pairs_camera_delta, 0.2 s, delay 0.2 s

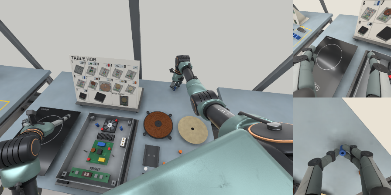R 216 -78 877, 0 61 79, 80 -47 37, 7, tips 0 -14 146, 12 9 147, -12 11 147. L -444 101 516, -42 -19 89, 91 -12 40, 126, tips 0 75 145, 12 -74 147, -12 -74 147. Base. Head -22 52. Camera 1537, 0 -61 -79

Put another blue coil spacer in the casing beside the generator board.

R: position x=+0 y=-7 z=-9 grip=-7 thumb thumb_x=+0 thumb_y=+7 thumb_z=-3 index index_x=+0 index_y=-5 index_z=-2 middle middle_x=+0 middle_y=-5 middle_z=-2 | L: position x=+0 y=+0 z=+0 | base forward=+0 left=+0 turn_left=+0.0
